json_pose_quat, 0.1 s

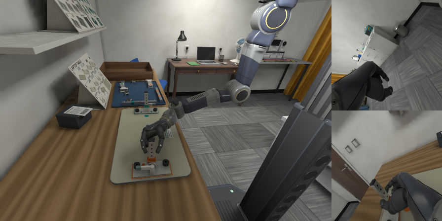R 532 -30 889, 10 93 -35, 100 -9 4, 16, tips 15 25 124, 15 69 126, 6 43 70, -10 41 60, -22 40 55. L 327 531 896, -37 -3 -93, 21 -98 -5, 7, tips 15 -31 124, 15 -63 126, 7 -44 74, -10 -40 66, -21 -39 60. Base. Camera 570 374 1298, -17 -85 -51, -98 17 5
{"right": {"position": [0.532, -0.030, 0.889], "rotation": [0.372, -0.600, -0.562, -0.431], "gripper": 0.016, "thumb": [0.015, 0.025, 0.124], "index": [0.015, 0.069, 0.126], "middle": [0.006, 0.043, 0.070], "ring": [-0.010, 0.041, 0.060], "little": [-0.022, 0.040, 0.055]}, "left": {"position": [0.327, 0.531, 0.896], "rotation": [0.007, -0.976, -0.111, 0.188], "gripper": 0.007, "thumb": [0.015, -0.031, 0.124], "index": [0.015, -0.063, 0.126], "middle": [0.007, -0.044, 0.074], "ring": [-0.010, -0.040, 0.066], "little": [-0.021, -0.039, 0.060]}, "base": [0.000, 0.000, 0.000]}

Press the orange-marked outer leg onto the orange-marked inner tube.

{"right": {"position": [0.531, -0.031, 0.890], "rotation": [0.372, -0.600, -0.563, -0.431], "gripper": 0.017, "thumb": [0.015, 0.024, 0.124], "index": [0.015, 0.068, 0.126], "middle": [0.006, 0.043, 0.073], "ring": [-0.010, 0.041, 0.064], "little": [-0.022, 0.040, 0.057]}, "left": {"position": [0.328, 0.529, 0.896], "rotation": [0.008, -0.977, -0.103, 0.188], "gripper": 0.012, "thumb": [0.015, -0.027, 0.124], "index": [0.015, -0.067, 0.126], "middle": [0.007, -0.043, 0.073], "ring": [-0.010, -0.040, 0.065], "little": [-0.021, -0.040, 0.060]}}
